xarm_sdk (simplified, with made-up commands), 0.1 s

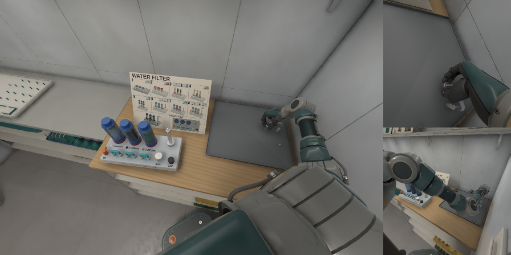R 351 -630 48, -18 -1 -98, 98 1 -18, 15, tips 15 32 123, 24 60 125, 7 63 125, -9 40 61, -21 40 55. Base. Head -27 56. Camera 115 -40 739, 50 -25 -83, -45 -89 0
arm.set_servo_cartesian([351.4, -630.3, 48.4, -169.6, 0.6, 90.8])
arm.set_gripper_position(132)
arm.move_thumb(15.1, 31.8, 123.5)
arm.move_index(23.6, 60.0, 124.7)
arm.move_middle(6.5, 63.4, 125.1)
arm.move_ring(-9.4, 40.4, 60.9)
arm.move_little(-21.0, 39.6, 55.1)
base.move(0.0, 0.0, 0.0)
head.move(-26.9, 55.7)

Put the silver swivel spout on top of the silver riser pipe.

arm.set_servo_cartesian([363.2, -596.7, 69.4, -169.5, 0.5, 90.8])
arm.set_gripper_position(4)
arm.move_thumb(15.2, 41.3, 121.4)
arm.move_index(23.1, 56.4, 123.5)
arm.move_middle(5.5, 57.1, 123.1)
arm.move_ring(-10.5, 40.5, 58.6)
arm.move_little(-20.8, 39.9, 53.6)
head.move(-26.8, 55.7)
